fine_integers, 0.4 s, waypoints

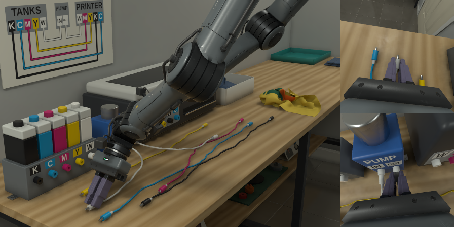R 545 101 61, 65 0 -76, 0 -100 0, 12. L 416 422 19, 4 64 -76, 100 -6 0, 12. Base. Camera -313 1140 570, 54 -79 -30, -82 -57 0
54503,10131,6107,-29481,78,-10798,1200,41640,42195,1892,-18727,-17694,-6822,1249,0,0,0

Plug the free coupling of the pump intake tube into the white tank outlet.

54503,10131,6307,-29578,90,-10699,4200,41384,40804,5892,-18650,-17803,-6780,7,34,-3,-4
